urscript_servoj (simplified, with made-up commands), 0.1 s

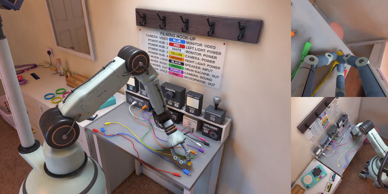R joints 16 52 106 102 -45 35, 413 -310 48, -13 -70 -71, -92 -19 35, 5, tips 0 -14 146, 1 1 141, -12 10 146. Torso joints 318. Base. Camera -289 -666 863, 65 56 -51, 64 -77 -4
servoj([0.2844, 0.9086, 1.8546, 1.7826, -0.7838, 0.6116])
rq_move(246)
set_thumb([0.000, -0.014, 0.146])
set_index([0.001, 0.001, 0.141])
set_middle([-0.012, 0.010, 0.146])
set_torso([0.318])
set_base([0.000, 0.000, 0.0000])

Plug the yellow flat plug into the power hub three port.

servoj([0.2671, 0.9057, 1.8652, 1.7715, -0.7878, 0.6246])
rq_move(255)
set_thumb([0.000, -0.004, 0.141])
set_index([-0.001, -0.001, 0.139])
set_middle([0.001, -0.001, 0.138])
